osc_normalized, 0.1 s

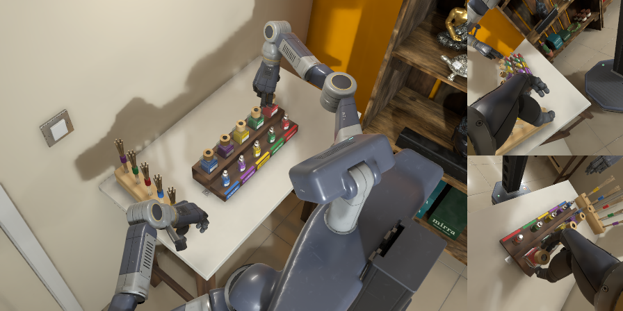R 541 -461 141, 7 -21 -98, -33 92 -22, 43, tips 15 18 124, 24 75 126, 6 76 125, -10 40 66, -21 40 59. L 384 99 143, 0 0 -100, 18 98 0, 41, tips 15 -19 124, 24 -75 125, 6 -75 125, -10 -41 66, -21 -39 60. Base. Camera -114 533 1382, 38 -46 -80, -76 -65 1

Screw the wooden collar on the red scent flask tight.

[0.000, 0.000, 0.000, 0.000, 0.000, 0.000, 0.15, 0.000, 0.018, 0.000, 0.000, -0.018, -0.001, 0.000, -0.016, 0.000, 0.000, 0.000, 0.000, 0.000, 0.000, 0.000, 0.000, 0.000, 0.000, 0.000, 0.000, 0.000, 0.14, 0.000, 0.000, 0.000, 0.000, 0.000, 0.000, 0.000, 0.000, 0.000, 0.000, 0.000, 0.000, 0.000, 0.000, 0.000, 0.000, 0.000, 0.000]
